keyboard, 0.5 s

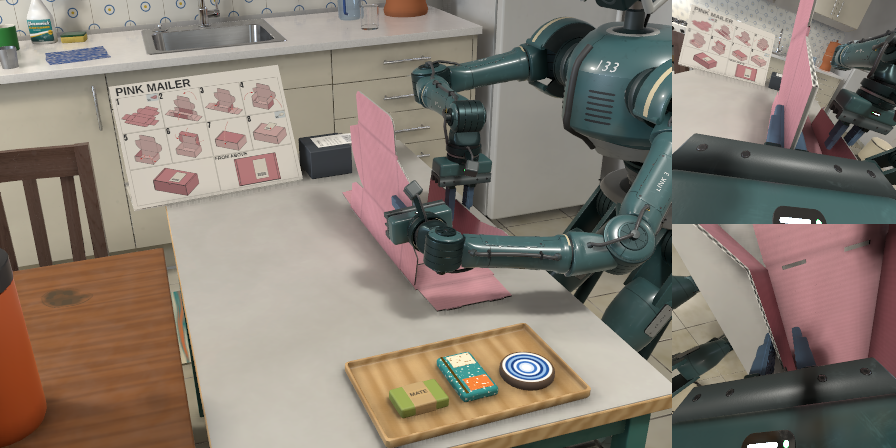R 224 655 1390, -5 100 0, -96 -5 -27, 24. L 96 574 1279, -27 0 96, 96 -7 27, 3. Base. Camera 1515, -2 43 90, 100 4 0

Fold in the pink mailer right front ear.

R> d16 r45 w74 k2 l1 z20 L> a2 r1 l1 x3
